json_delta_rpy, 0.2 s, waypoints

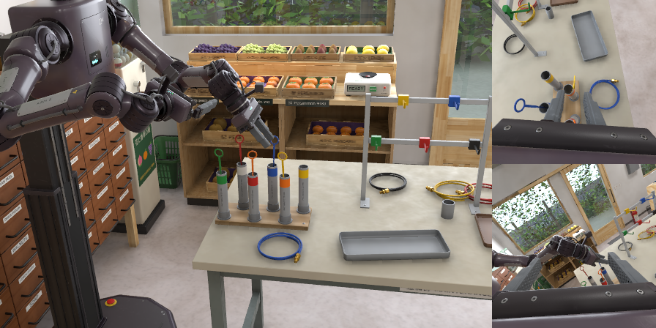R 505 -280 1330, 27 96 -7, 87 -28 -42, 110. L 638 -18 1103, 59 6 -81, -12 -98 -15, 31. Base. Camera 908 -1517 1723, -20 89 -42, 98 20 -4

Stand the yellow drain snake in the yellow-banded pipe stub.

{"right": {"position": {"x": -0.3, "y": -0.4, "z": -0.2}}, "left": {"position": {"x": 24.3, "y": -0.1, "z": -1.7}, "rotation": {"roll": 0.4, "pitch": -0.1, "yaw": 0.7}}}
